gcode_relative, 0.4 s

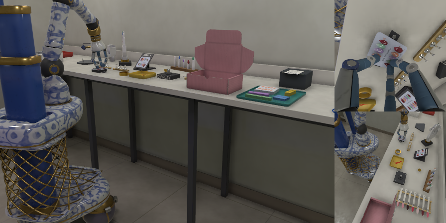R 485 -60 843, 18 -8 -98, 90 -39 19, 18, tips 0 -34 146, 8 4 147, -7 4 147. Base. Camera -1297 -922 1153, 92 24 -30, 24 -97 -1

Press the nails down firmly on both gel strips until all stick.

G91 G1 X0.0 Y0.3 Z-2.5 A0.0 B0.0 C0.0 S19.6
M100 (thumb) 0.0 -3.9 1.8
